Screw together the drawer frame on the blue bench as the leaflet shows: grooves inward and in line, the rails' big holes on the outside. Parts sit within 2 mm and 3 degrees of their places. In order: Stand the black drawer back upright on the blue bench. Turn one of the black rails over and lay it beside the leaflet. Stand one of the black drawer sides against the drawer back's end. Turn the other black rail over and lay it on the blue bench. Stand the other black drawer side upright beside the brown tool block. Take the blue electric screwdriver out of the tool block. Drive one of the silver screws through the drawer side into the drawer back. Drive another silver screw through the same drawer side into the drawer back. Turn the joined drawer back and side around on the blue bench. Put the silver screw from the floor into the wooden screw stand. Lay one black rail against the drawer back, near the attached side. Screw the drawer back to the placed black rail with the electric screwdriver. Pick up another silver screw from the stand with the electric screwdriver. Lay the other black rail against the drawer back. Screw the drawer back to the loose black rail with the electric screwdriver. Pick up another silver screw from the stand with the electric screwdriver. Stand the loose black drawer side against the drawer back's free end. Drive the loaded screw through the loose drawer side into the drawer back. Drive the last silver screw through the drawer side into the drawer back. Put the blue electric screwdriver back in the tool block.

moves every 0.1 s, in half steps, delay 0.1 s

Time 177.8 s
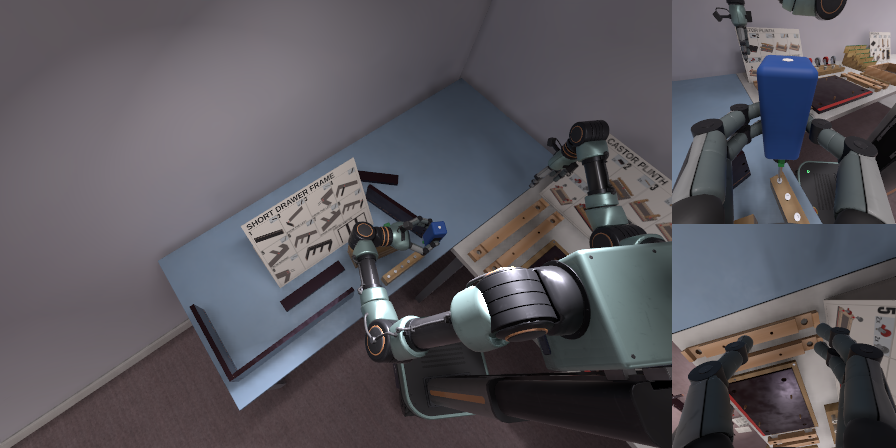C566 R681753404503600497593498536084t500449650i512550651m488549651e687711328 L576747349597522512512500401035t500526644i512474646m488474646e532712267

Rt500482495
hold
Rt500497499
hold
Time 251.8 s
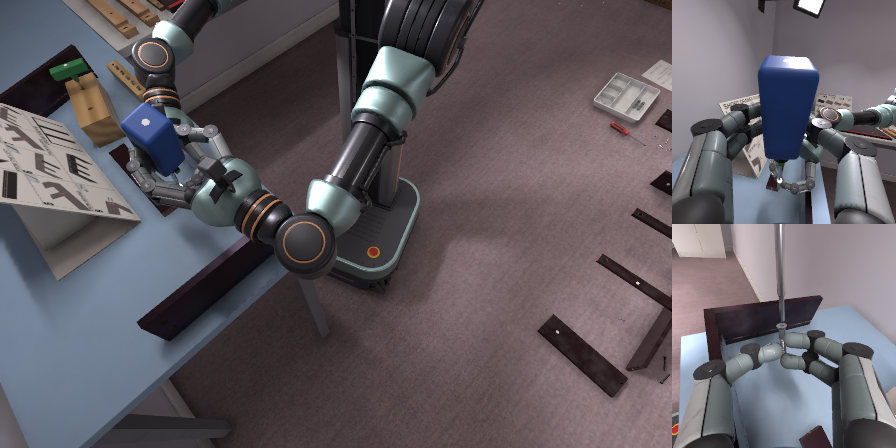C560 R425628344519543412408477468000t500490630i512508631m488503629e448586466 L440585331419483556558494581035t500526645i512474646m488474646e526571364

L501500504
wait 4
L501496504
hold
L501498504
L501500504
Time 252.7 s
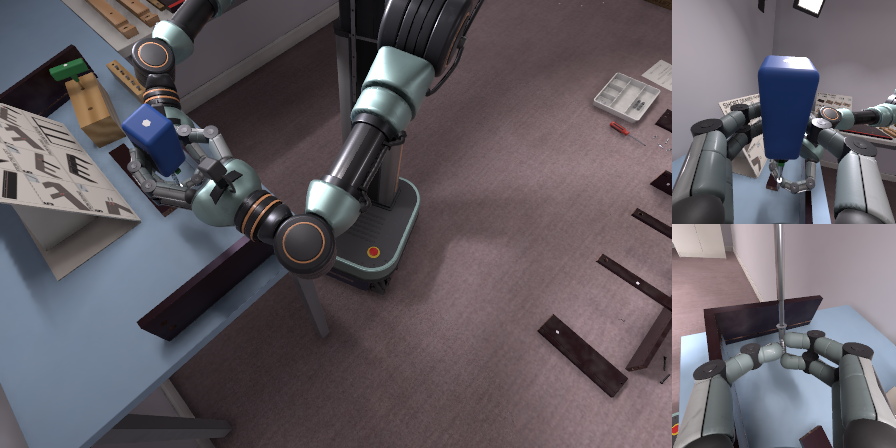C560 R425628344519543412408477468000t500490630i512508631m488503629e448586466 L440586331419483556558494581035t500526645i512474646m488474646e526571364

L499502504
hold
Rt500503499m500500501
Rt500502499i500499500
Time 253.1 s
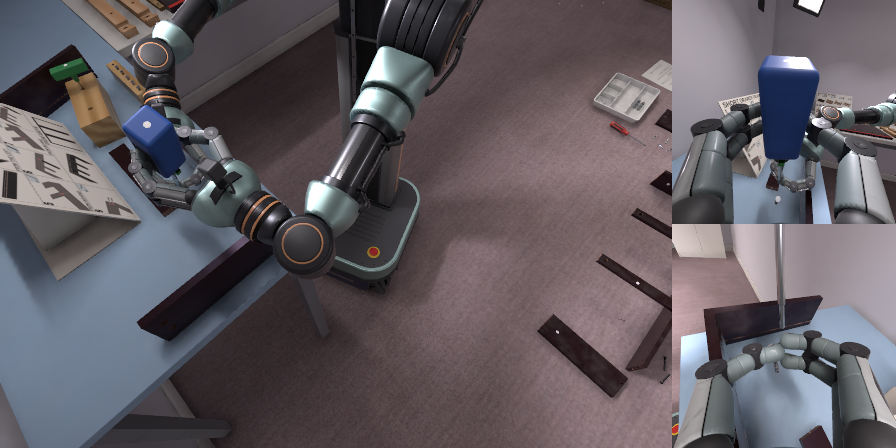C560 R425628344519543412408477468000t500492628i512504629m488503629e448586466 L439586332419483556558494581035t500526645i512474646m488474646e526571364

hold
Rt500502499i500499500m500499500
hold
hold
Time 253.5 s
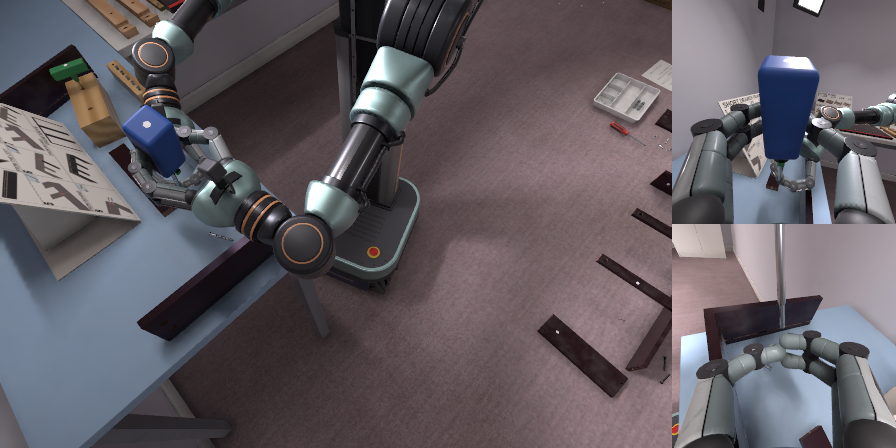C560 R425628344519543412408477468000t500493628i512504630m488504630e448586466 L439586332419483556558494581035t500526645i512474646m488474646e526571364

hold
Rt500501500m500500501
hold
Rm500499500
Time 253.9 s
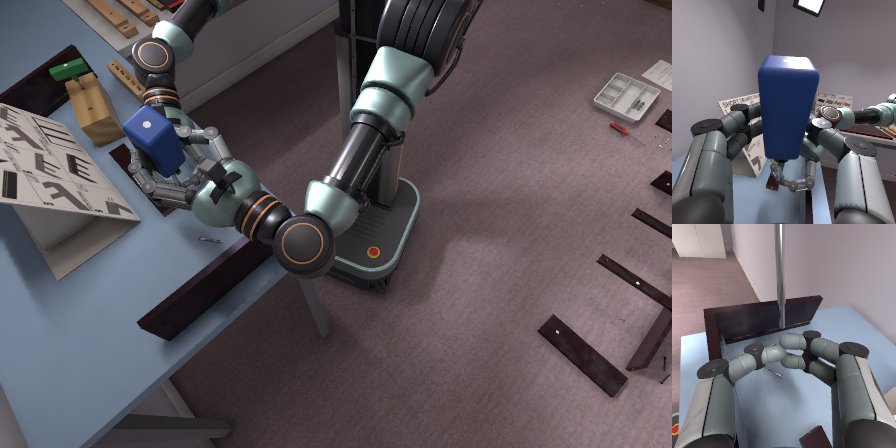C560 R425628344519543412408477468000t500493628i512504630m488504630e448586466 L439586332419483556558494581035t500526645i512474646m488474646e526571364

Ri500499500
hold
R504500501504502494500t500499500i500501500m500501500 L504492501
R506504498510504486500t500495500i500506500m500506500 L511484494
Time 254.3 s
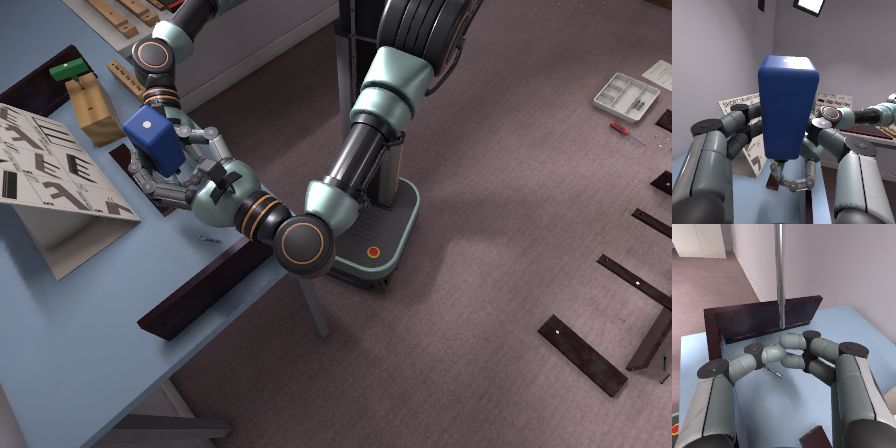C560 R425628344519543412408477468000t500493629i512504630m488504630e448586466 L439586332419483556558494581035t500526645i512474646m488474646e526571364

R508508493520506477500t500490502i500512501m500512501 L520470485
R511514490531512465500t500489501i500513501m500513501 L529454474
R511520490540518455500 L536444467
R506524494547524451500m500505500 L537440465
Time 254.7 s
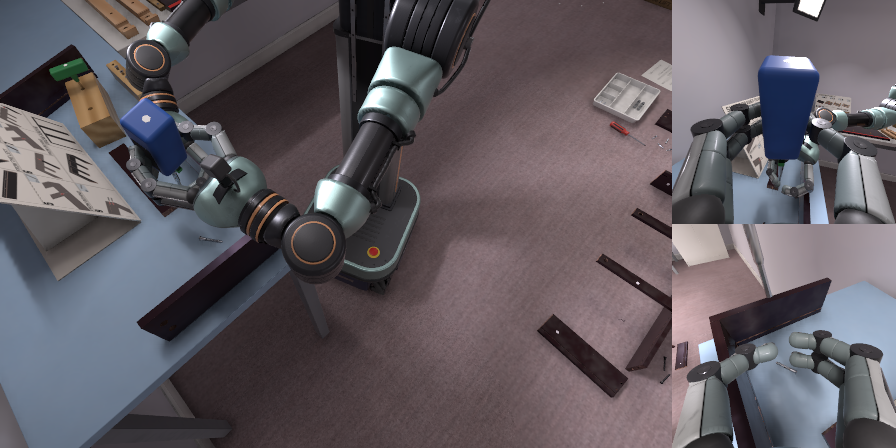C560 R427631343524554419404501473014t500484630i512515631m488515631e447586462 L444580328419483556558494581035t500526645i512474646m488474646e528571363

R500524500548530455500 L533450471
R495520504550536461500 L524462482
R489518506552540464500 L514476491
R485514507551544469500
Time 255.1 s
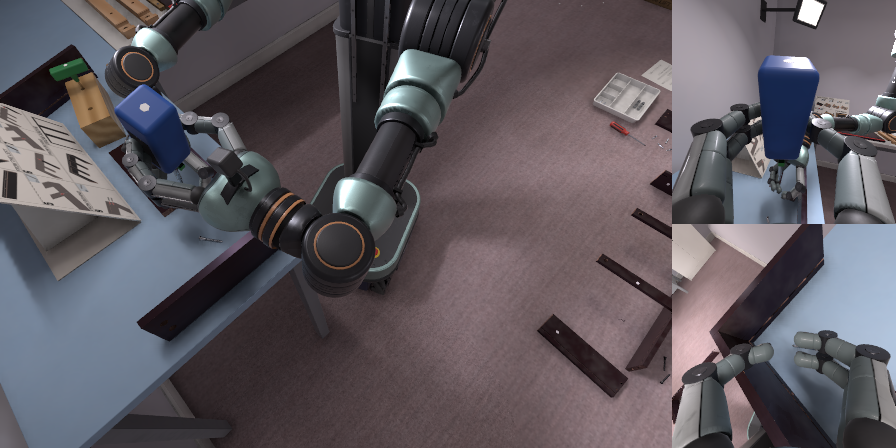C560 R427636343527572435407536501019t500481630i512518631m488518631e446587453 L449571322419483556558494581035t500526645i512474646m488474646e532571360

R480510511550548473500
R477508514550552478500 L501496504
R475502514546554481500 L501496504
R473498515546558485500
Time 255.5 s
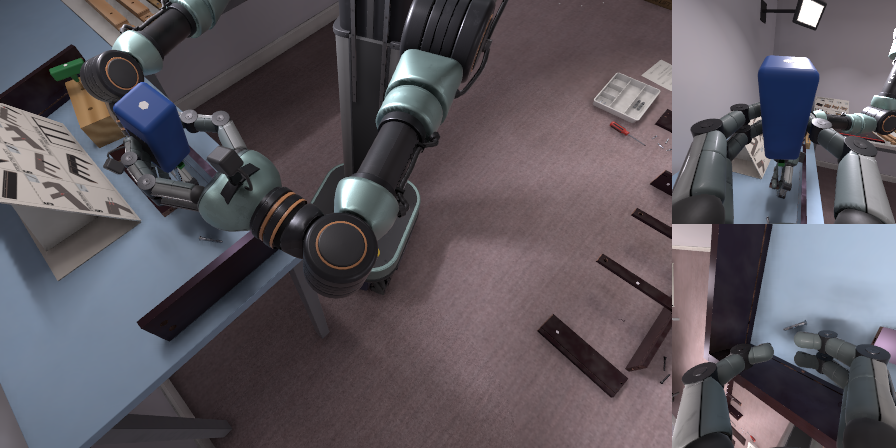C560 R422639345522586455423544546019t500481630i512518631m488518631e444586444 L449570321419483556558494581035t500526645i512474646m488474646e532571360

R472494517543562490500
R470492518541564495500
R469486521539566498500
R469482521536566501500
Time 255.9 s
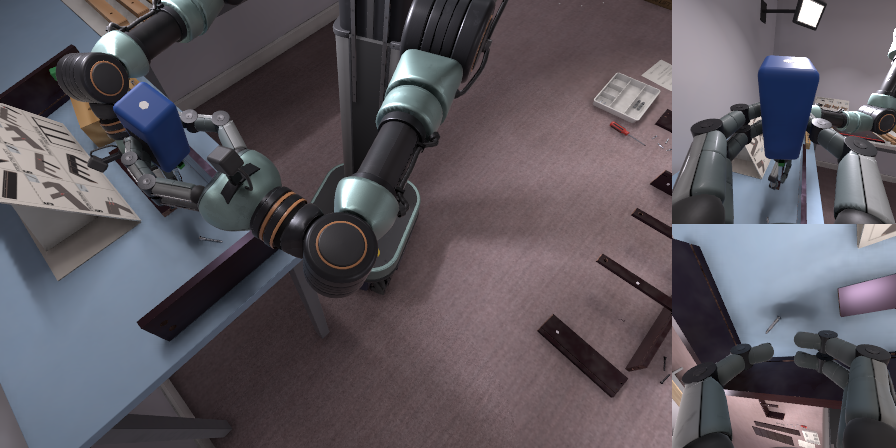C560 R415639349513596475456528585019t500481630i512518631m488518631e443585437 L450571321419483556558494581035t500526645i512474646m488474646e532571360

R469480521533566504500
R471476520529564505500
R476476518525554507500
R483482514519540506500
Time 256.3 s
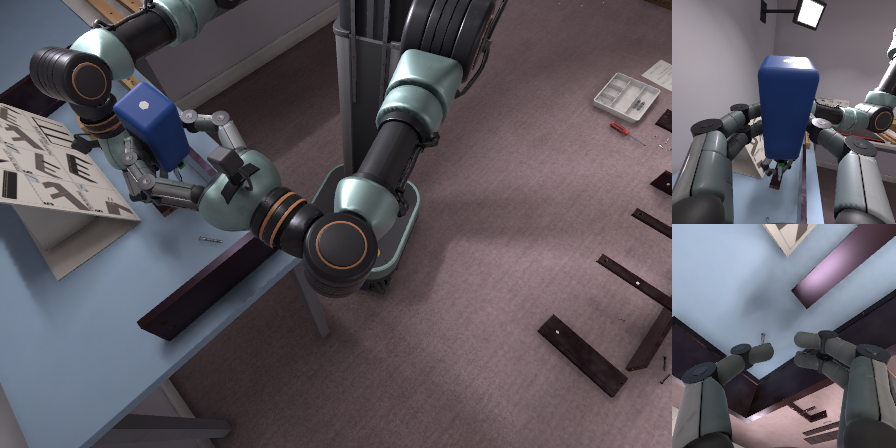C560 R409635353503600494499506600019t500481630i512518631m488518631e441583430 L449571321419483556558494581035t500526645i512474646m488474646e532571360

R492490509509522503500
R497494505503510501500
hold
R501498502
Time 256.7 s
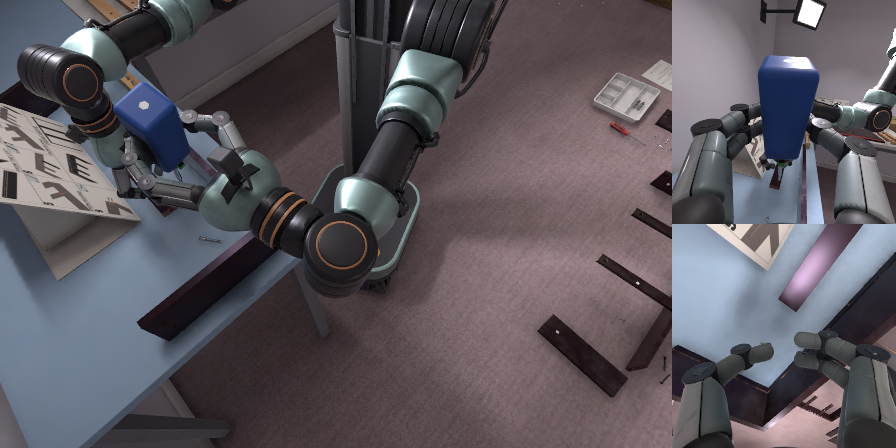C560 R407633355501600500514500599019t500481630i512518631m488518631e440582427 L449571321419483556558494581035t500526645i512474646m488474646e532571360

hold
B501504500
B504516502
B509532504
B512544505
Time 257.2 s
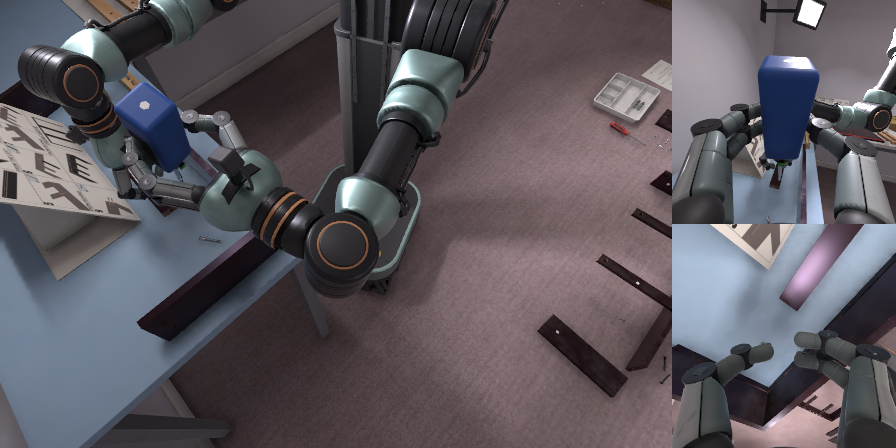C560 R408633354501600500513500599019t500481630i512518631m488518631e442582425 L450570321419483556558494581035t500526645i512474646m488474646e534571358

B513548505
B511542505
B508528504
R490500514500500500500
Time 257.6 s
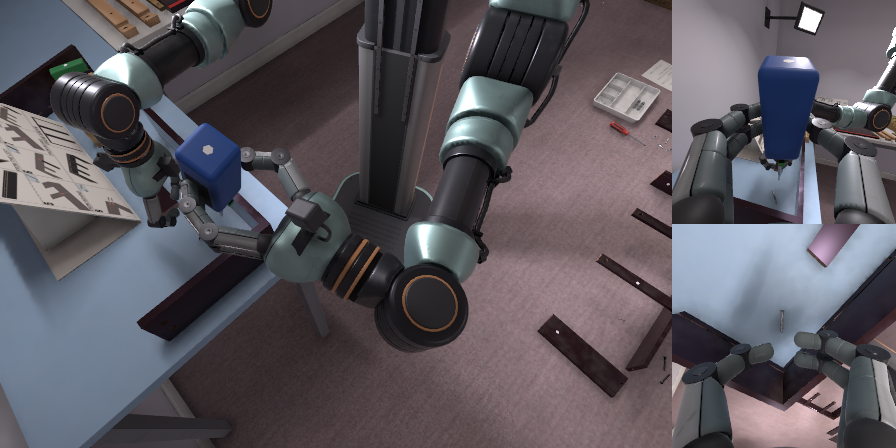C560 R426633337500600500512500599019t500481630i512518631m488518631e457582411 L470571305418482555557494582035t500526645i512474646m488474646e550571346

R483500518
hold
hold
hold
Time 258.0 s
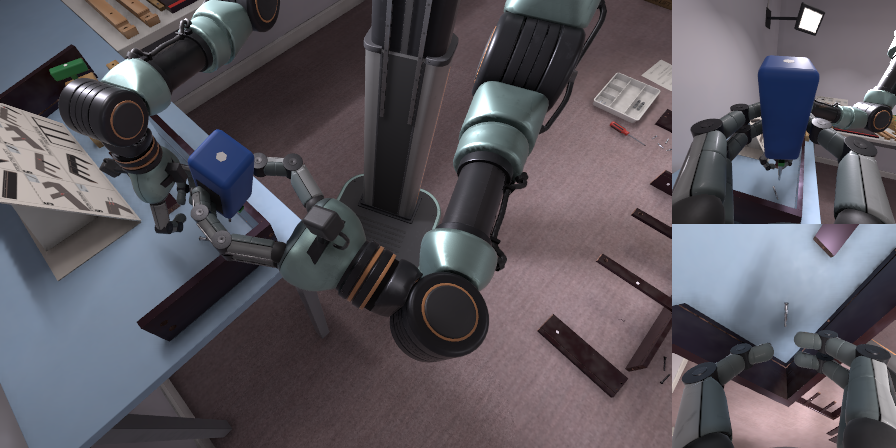C560 R426633338500600500511500599019t500481630i512518631m488518631e459582410 L469570306418483555556494582035t500526645i512474646m488474646e552571345

hold
hold
R501498504
hold
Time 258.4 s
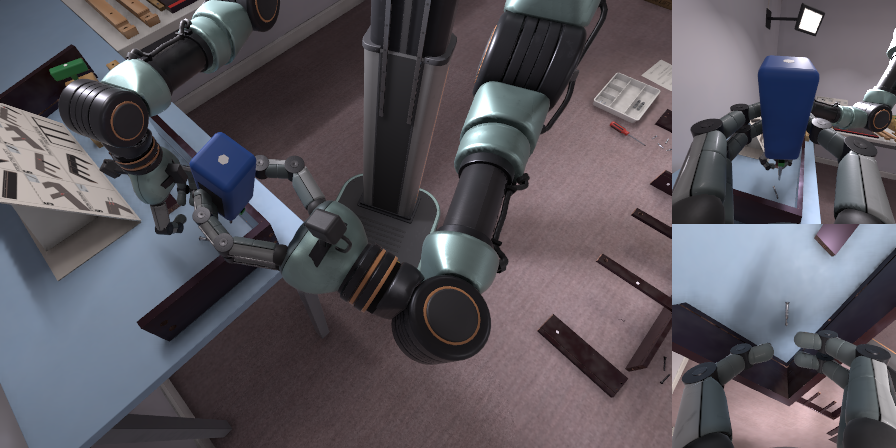C560 R428633336500600501511499599019t500481630i512518631m488518631e459582409 L471571304418483555556494582035t500526645i512474646m488474646e552571344

hold
R499506509 L499494515
R501516510 L502492518
R503536510
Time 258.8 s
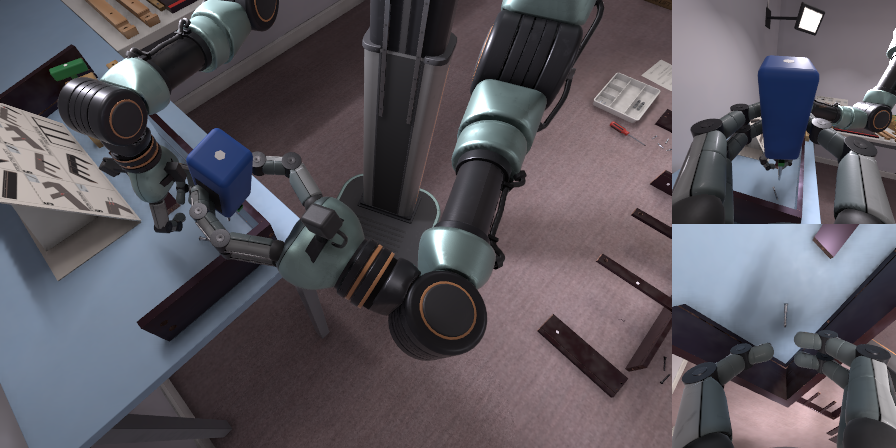C560 R426634337500600500511500599019t500481630i512518631m488518631e459582410 L470570306418483555556494582035t500526645i512474646m488474646e552572345

R502554508498500501500
R500566506
R500568506
R499554504
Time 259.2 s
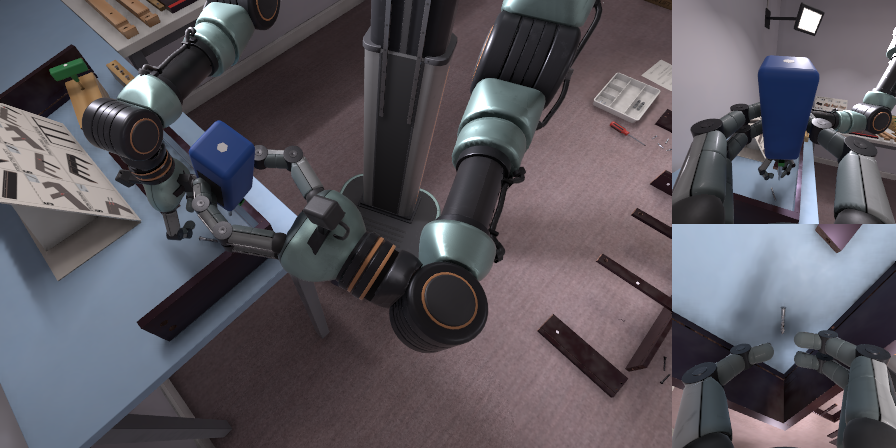C560 R427644339500600500511500599019t500481630i512518631m488518631e459582412 L470570307418483555556494582035t500526645i512474646m488474646e553573347

R501534502
R501514502
hold
hold
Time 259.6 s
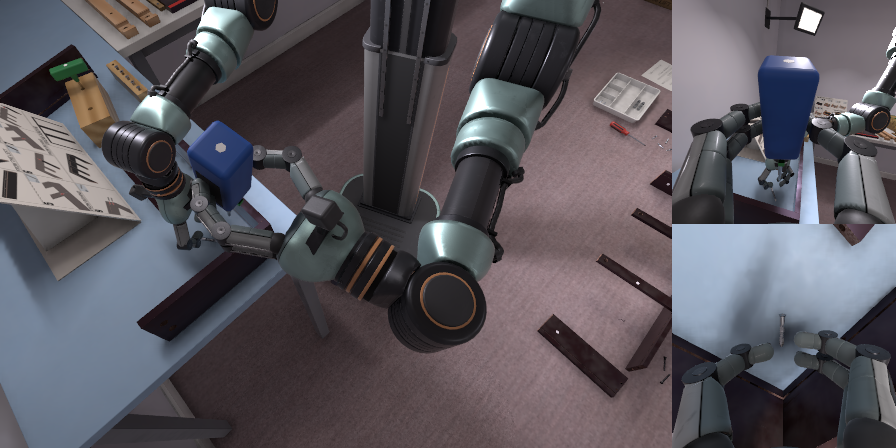C560 R427653339500600500511500599019t500481630i512518631m488518631e458582411 L470570307418483555556494582035t500526645i512474646m488474646e553572347

R501498502
hold
L501496504
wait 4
R503504501t500501500i500499500m500499500
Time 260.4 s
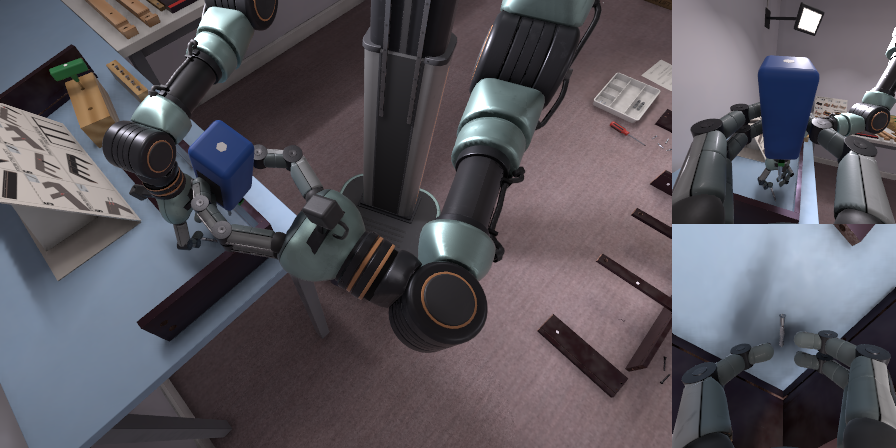C560 R427653339500600500511500599019t500481630i512518631m488518631e458582411 L470570307418483555556494582035t500526645i512474646m488474646e553573347

R503510501
R504520501500502500500
R504528499500504500500
R504534499500504500500
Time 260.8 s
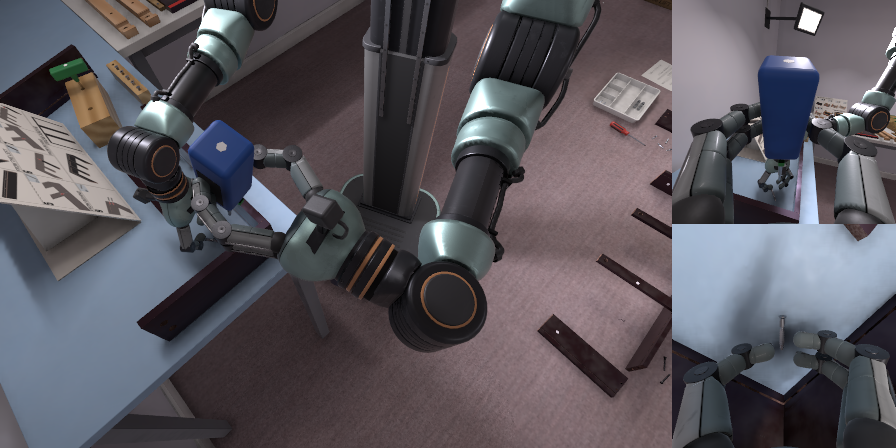C560 R427656339500600500512500599018t500482630i512517631m488517631e458582411 L470570307418483555556494582035t500526645i512474646m488474646e553573347

R502532499500504500500
R503524501500504500500
R503516501
hold
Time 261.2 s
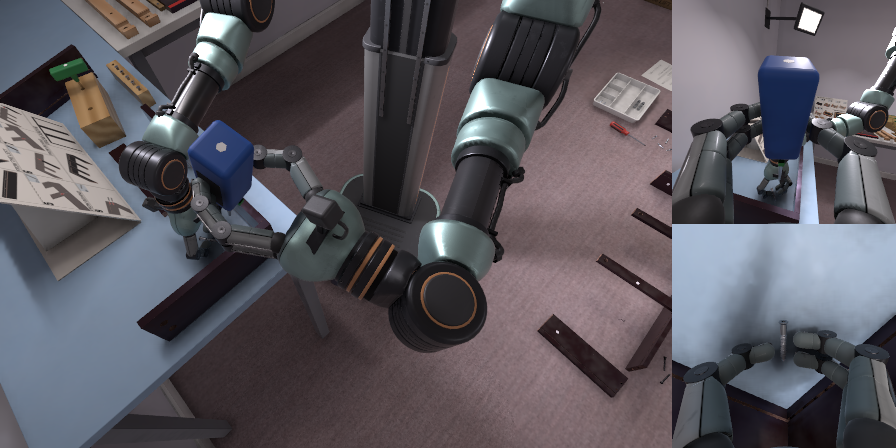C560 R427663338500600500515500599018t500482630i512517631m488517631e457581409 L470570307418483555556494582035t500526645i512474646m488474646e553573347

hold
hold
R501500504
hold
R501500502
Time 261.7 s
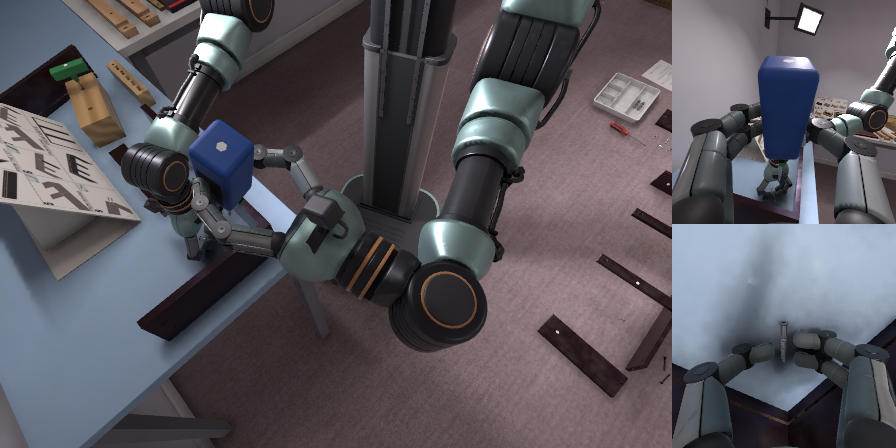C560 R427663338500600500515500599018t500482630i512517631m488517631e457581408 L470570307418483555556494582035t500526645i512474646m488474646e553573347

R501500502
R501500502
R501500502
R501500502
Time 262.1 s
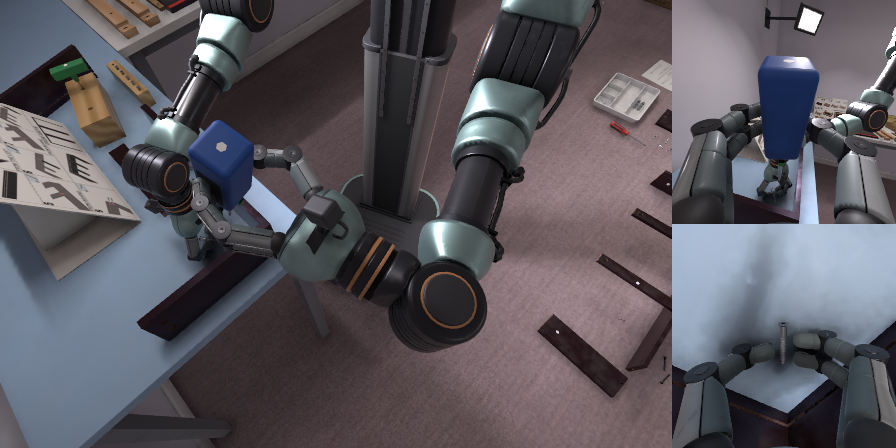C560 R427664338500600500515500599018t500482630i512517631m488517631e457581408 L470570307418483555556494582035t500526645i512474646m488474646e553573347

R501502502
hold
R501500502
hold
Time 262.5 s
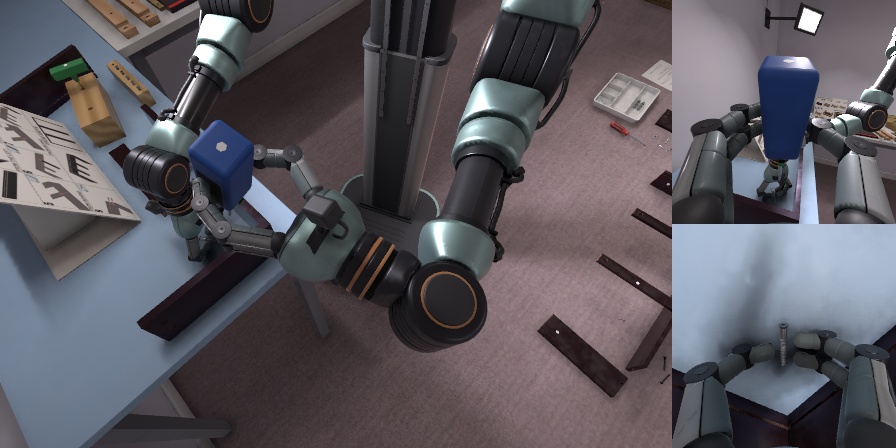C560 R427665338500600500515500599018t500482630i512517631m488517631e457581408 L470570307418483555556494582035t500526645i512474646m488474646e553573347

hold
hold
R501500504
hold
R501502504
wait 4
Rt500504500i500495500m500495500
R501500504
Rt500504500i500495500m500495500
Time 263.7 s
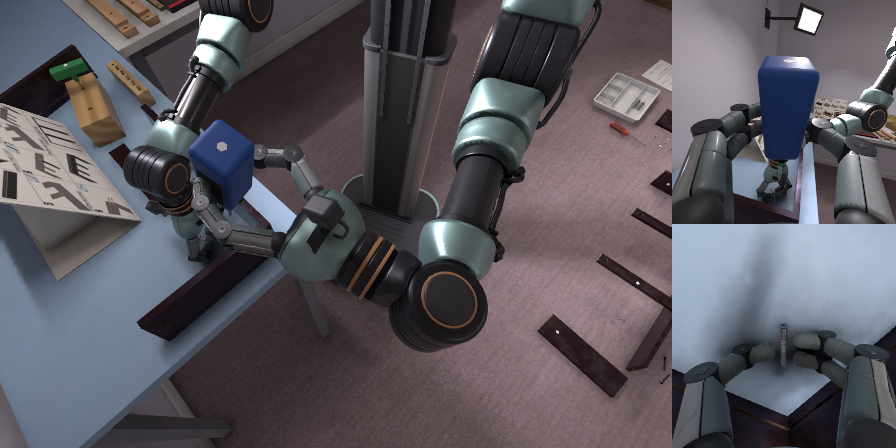C560 R427665338500600500515500599016t500483629i512516631m488516631e457581408 L470570307418483555556494582035t500526645i512474646m488474646e553573347

Rt500504500i500495500m500495500
R503500501i500495500m500495500
Rt500503500i500495500m500495500
Rt500503500i500495500m500495500
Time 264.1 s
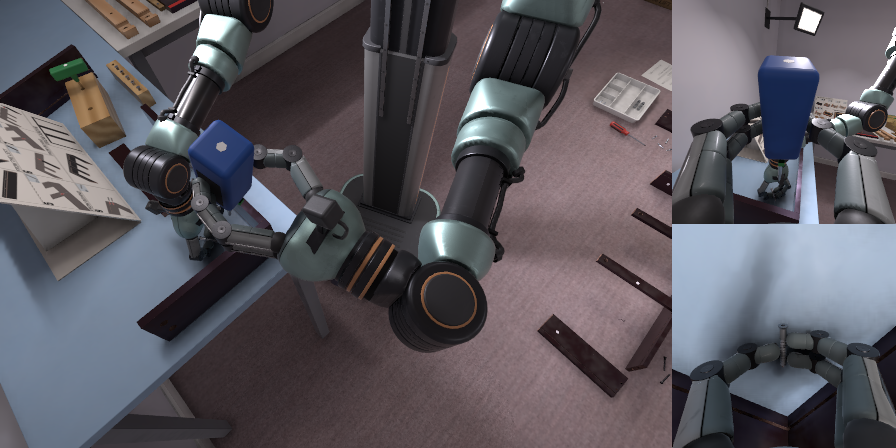C560 R427665338500600500515500599005t500488629i512510630m488510630e457581408 L470570307418483555556494582035t500526645i512474646m488474646e553573347

Rt500499500i500499500m500499500
Rt500501499i500499499m500499499
Rt500502498
Rt500504498i500498499m500498499
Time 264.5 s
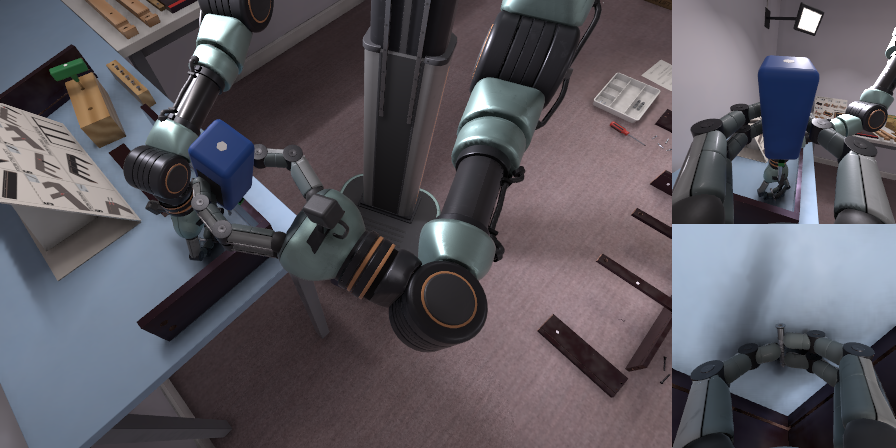C560 R427665338500600500515500599002t500488629i512508630m488507630e457581408 L470570307418483555556494582035t500526645i512474646m488474646e553573347

hold
hold
hold
hold
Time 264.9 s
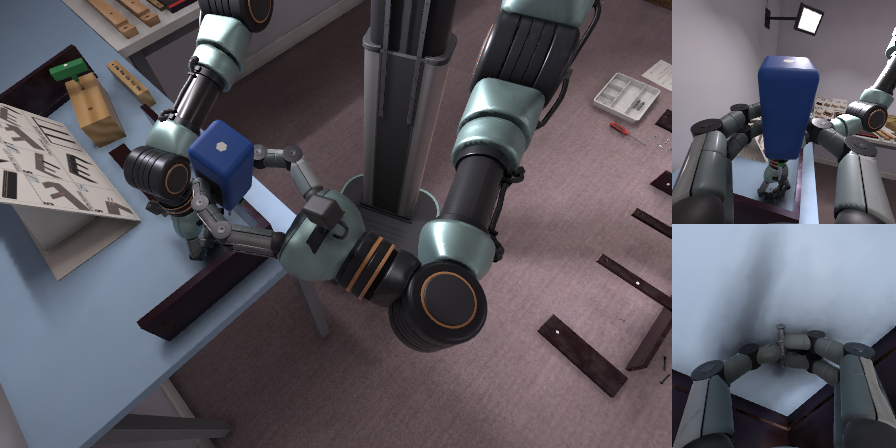C560 R427665338500600500515500599001t500489629i512508630m488507630e457581408 L470570307418483555556494582035t500526645i512474646m488474646e553573347

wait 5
R501492502
R503484501 Lt500461480i500531488m500533486
R503480501
R501478502
R501478502
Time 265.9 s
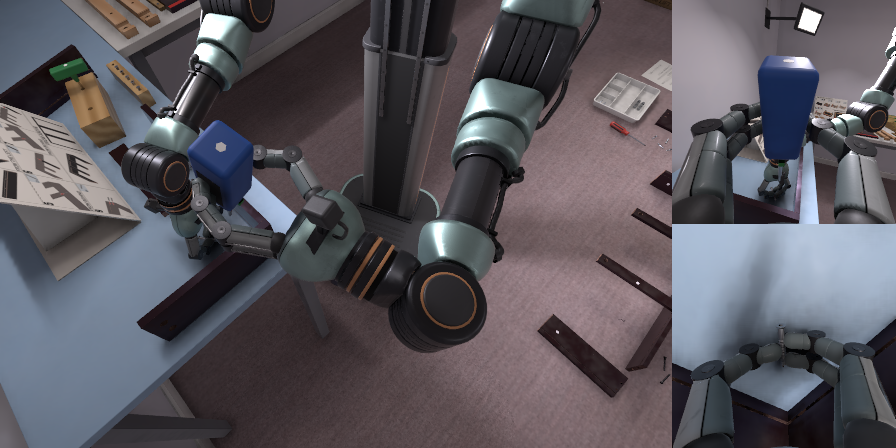C560 R428663338500600500515500599001t500489629i512508630m488508630e458581408 L470570307418483555556494582035t500526645i512474646m488474646e553573347

R501478502
R501478502
R501478502
R501478502
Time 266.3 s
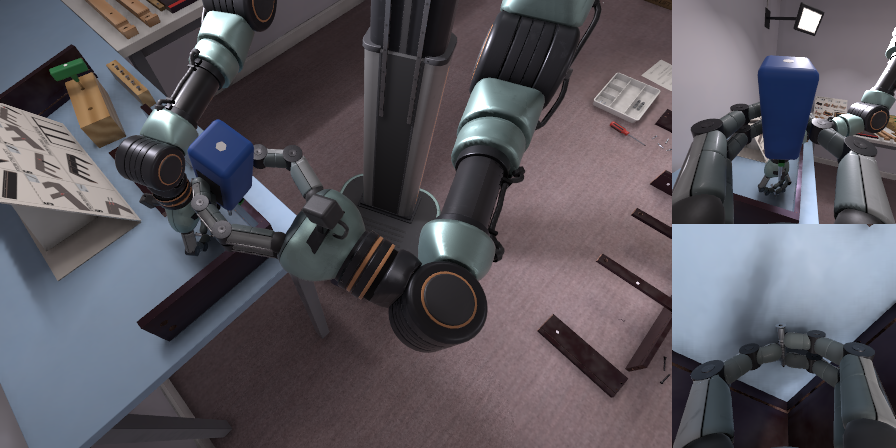C560 R428659338500600500515500599001t500489629i512508630m488508630e458582410 L470570307418483555556494582035t500526645i512474646m488474646e553573347

R501480504
hold
R503494501
hold
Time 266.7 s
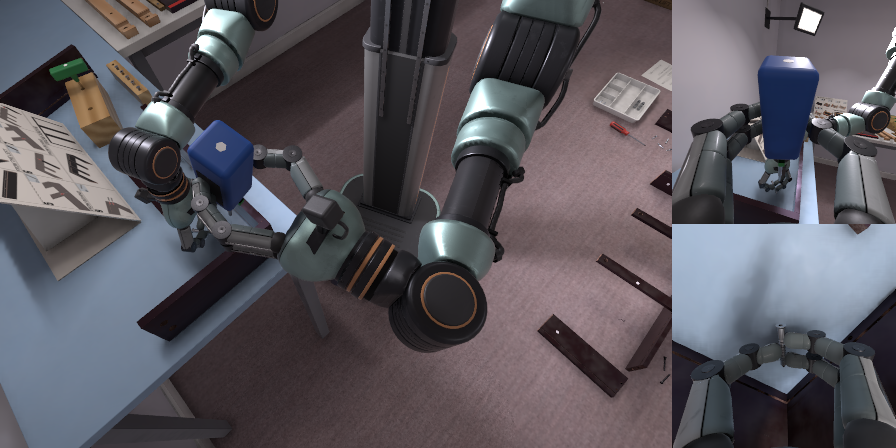C560 R428655338500600500515500599001t500489629i512508630m488508630e459582410 L470570307418483555556494582035t500526645i512474646m488474646e553573347

hold
hold
hold
R499486503 L499480498500498500500
R495472504 L498464492
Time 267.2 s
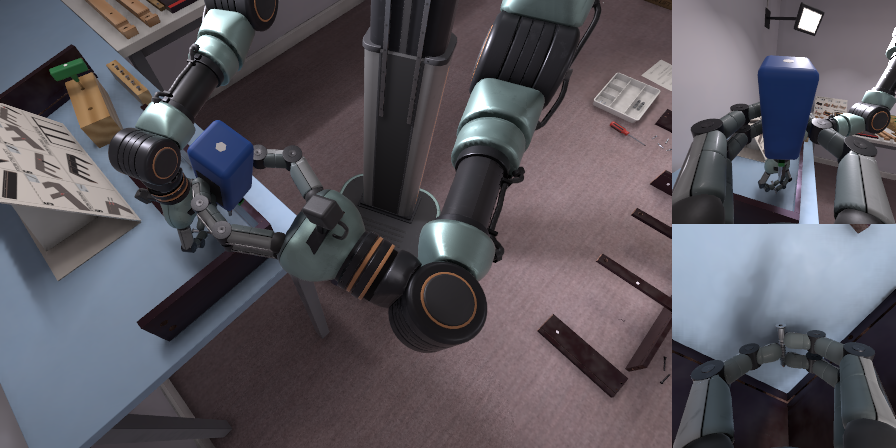C560 R428655338500600500515500599001t500489629i512508630m488508630e459582410 L470570307418483555556494582035t500526645i512474646m488474646e553573347

R490454503 L496456489
R488438502 L498458488500498500500
R490436501497492499500t500502499i500497498m500497498 L500472494
R496448499492482496500
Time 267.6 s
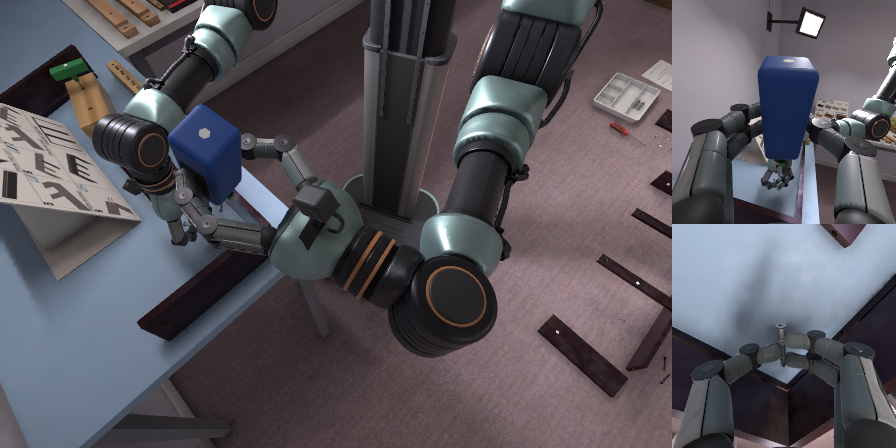C560 R426647338500600500515500599001t500489629i512508630m488508630e458582411 L469563304417483554555493583035t500526645i512474646m488474646e552571345

R505470496486468494500 L501496504
R513492494479454492500
R519506494472444492500
R520510491468440492500
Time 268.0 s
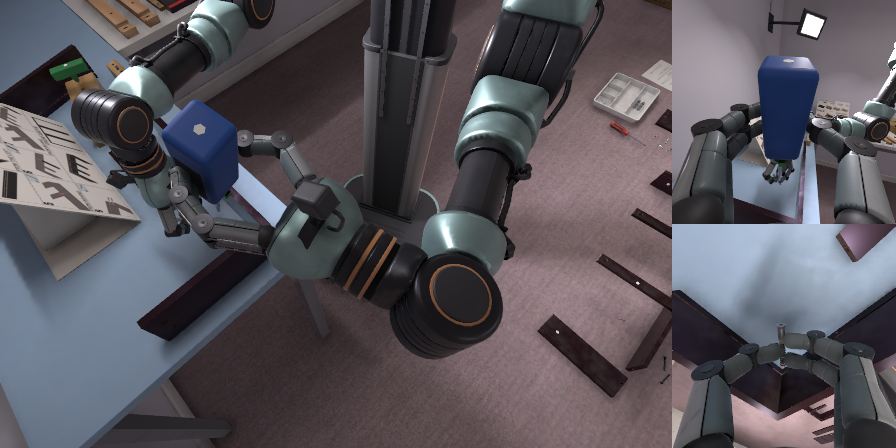C560 R426640337505599491494509599001t500489629i512507630m488507630e457583415 L469562304417483553555493583035t500526645i512474646m488474646e552571345

R523510493467438494500
R521506493464440499500
R521500493459440503500
R519496494458444505500
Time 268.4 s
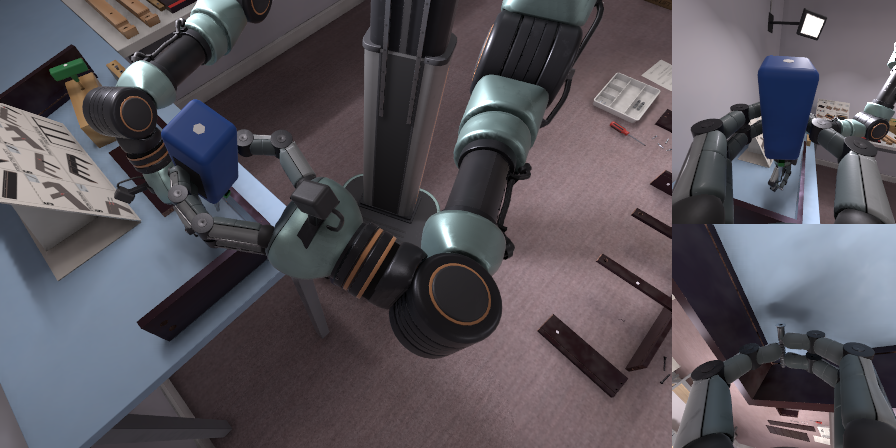C560 R431642334517595473454532583001t500489629i512507630m488507630e455585423 L469562304417483553555493583035t500526645i512474646m488474646e552571345

R519490494456444508500
R518486496453446511500
R514482498452450515500
R511480501449452519500
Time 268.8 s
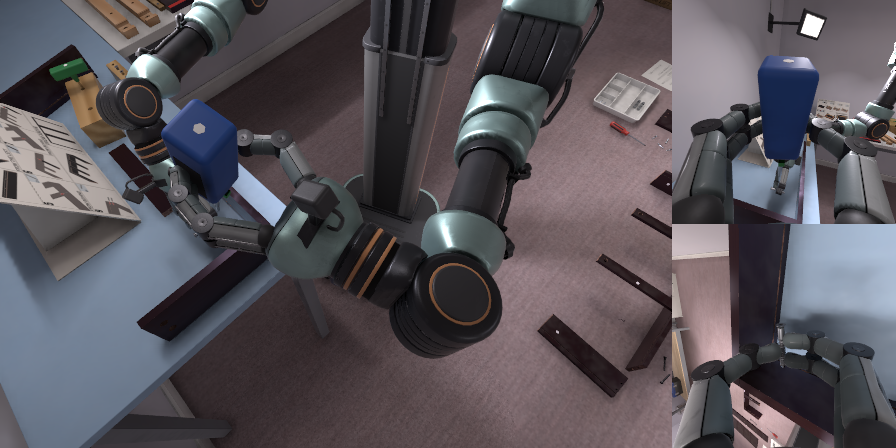C560 R435641332527584453425549545001t500489629i512507630m488507630e453585431 L469562304417483553555493583035t500526645i512474646m488474646e552571345

R508474499449456523500
R505472503448460527500
R502466506447466532500
R497464509448470534500
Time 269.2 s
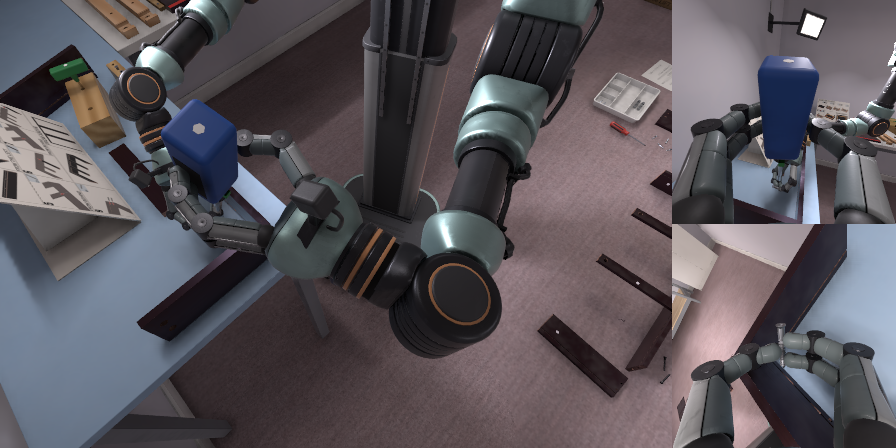C560 R436636331533569435410544501001t500489629i512507630m488507630e451585441 L469562304417483553555493583035t500526645i512474646m488474646e552571345

R489462512447472538500
R485462513448478542500
R482462516453484545500
R479464519458488545500
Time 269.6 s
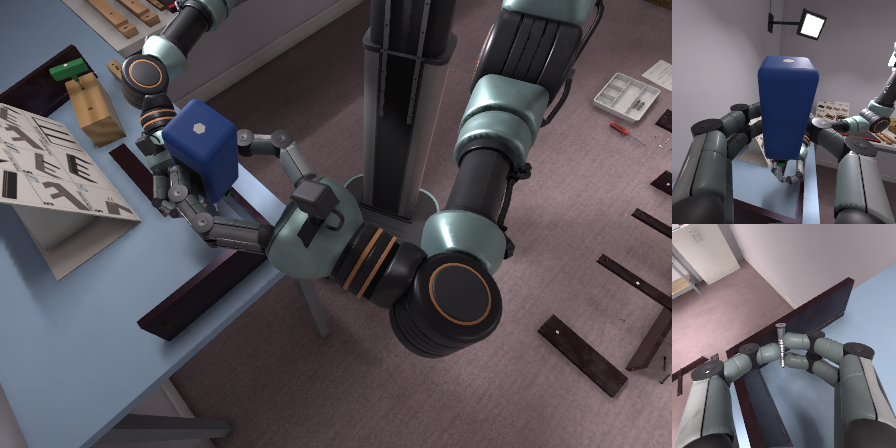C560 R435629332532552421405518474001t500489629i512507630m488507630e449583451 L469562304417483553555493583035t500526645i512474646m488474646e552571345

R482470516467492536500
R487482513478496524500
R496490506489498512500
R499496503496500506500
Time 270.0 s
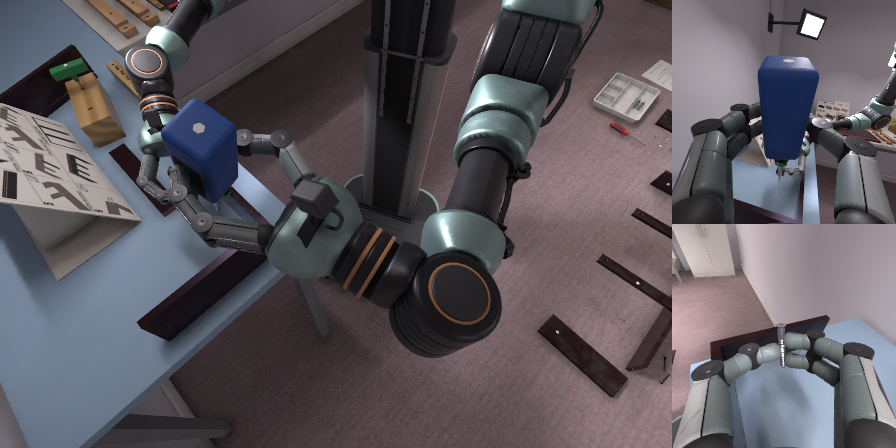C560 R430622335525537411407483467001t500489629i512507630m488507630e447581458 L469561304417483553555493583035t500526645i512474646m488474646e552571345

hold
R503498501
B500499500
B497491498
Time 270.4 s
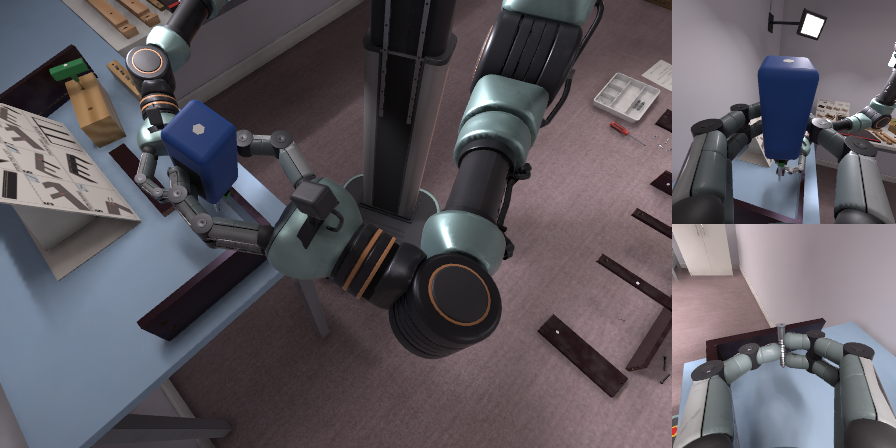C560 R430622335524536410408480467001t500489629i512507630m488507630e447581459 L469562304417483553555493583035t500526645i512474646m488474646e552571345

B492476495
B487461493
B485453491
B485455491
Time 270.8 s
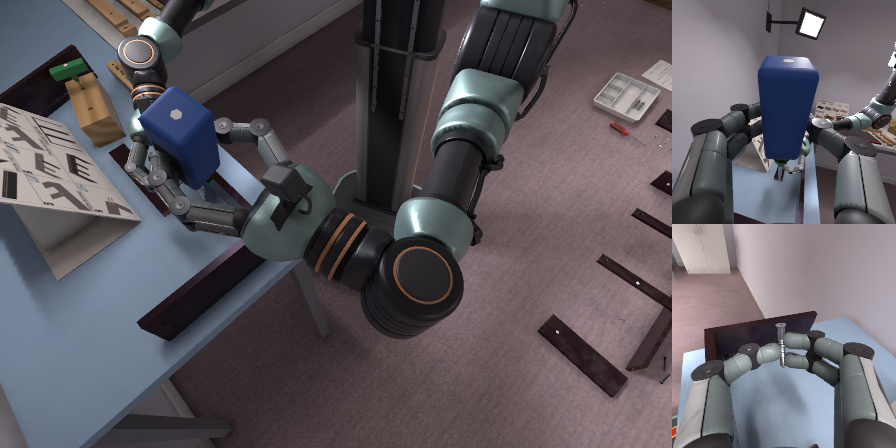C560 R422621343523536410407479468001t500489629i512507630m488507630e441581466 L461562311418482554556493583035t500526645i512474646m488474646e545571351

B488464493
B494481496
Rt500503499i500498500
hold
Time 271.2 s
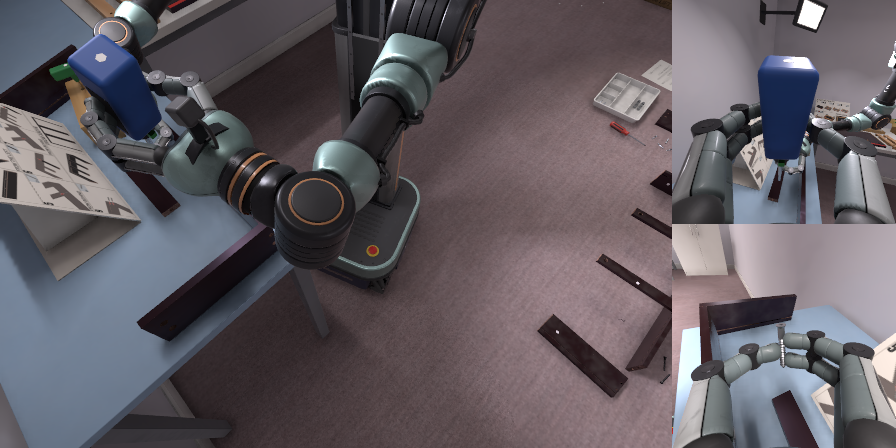C560 R407622358522535409407480470001t500489629i512507630m488507630e430581478 L444561325419484556558494581035t500526645i512474646m488474646e531571361

hold
hold
hold
hold
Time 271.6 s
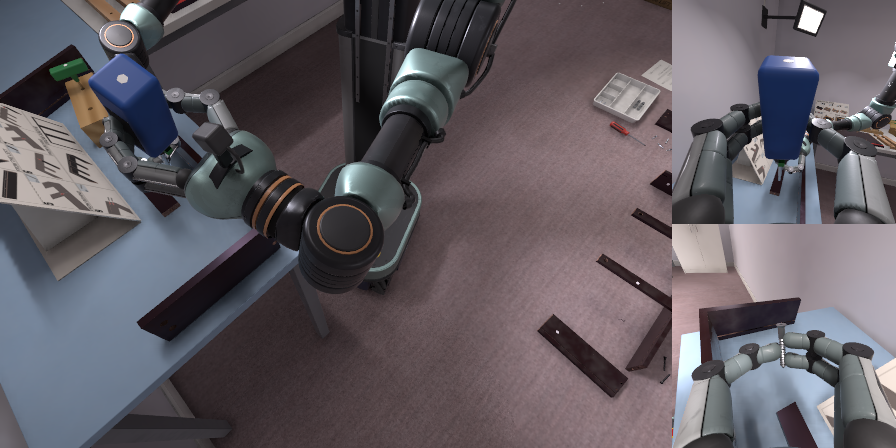C560 R411622354521536409407480470001t500489629i512507631m488507630e431581477 L449562320419482556558493582035t500526645i512474646m488474646e532571360

hold
hold
hold
hold
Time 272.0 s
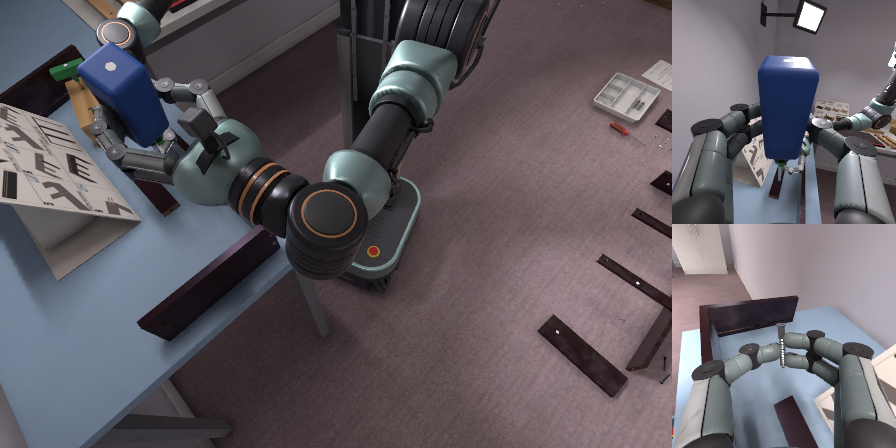C560 R409622355522536409407480470001t500489629i512507631m488507630e431581478 L447561323419483556558493582035t500526645i512474646m488474646e532571361

R511502496 L499508509
R520506489 L491522518
R535514478 L488540523
R550518465 L488550521
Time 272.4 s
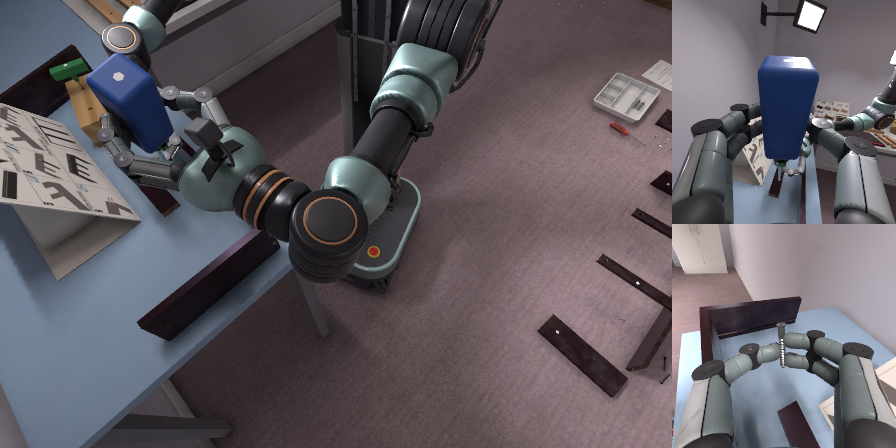C560 R412623353522536409407480470001t500489629i512507631m488507630e433582476 L446565324419483556558493582035t500526645i512474646m488474646e531572361

R560522458500498500500 L487554519
R560522458 L488552516
R546516468 L488546516
R530510482 L490536516
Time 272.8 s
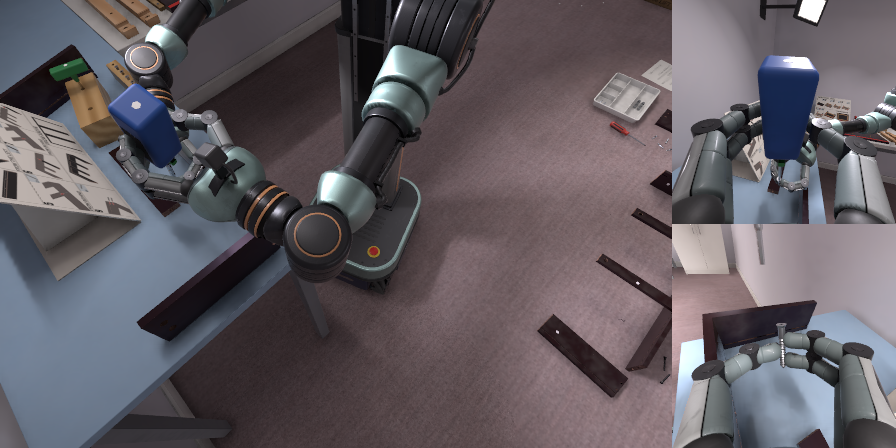C560 R423628344522536409407480469001t500489630i512507631m488507630e444585467 L443577327419483556558493581035t500526645i512474646m488474646e529572363

R513502494 L492524513
R504500501 L493516511
hold
hold
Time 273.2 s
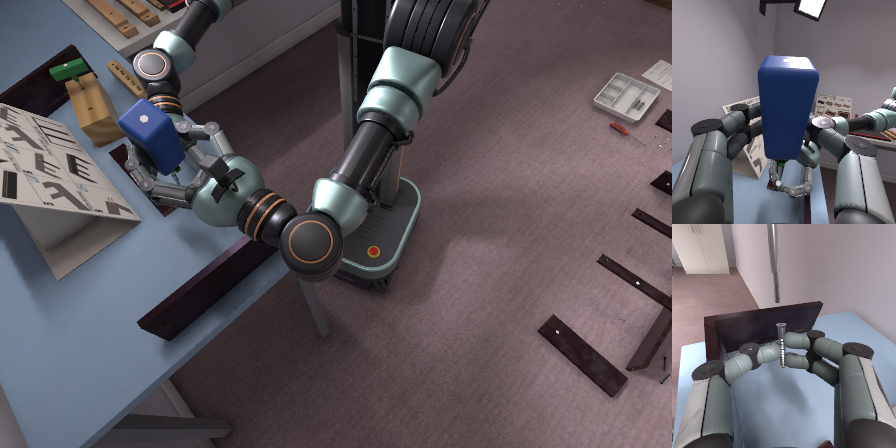C560 R426629343522536409407480469001t500489630i512507631m488507630e448586464 L441582329419483556558493581035t500526645i512474646m488474646e528571363

Rt500503498i500497498m500498500
hold
hold
hold
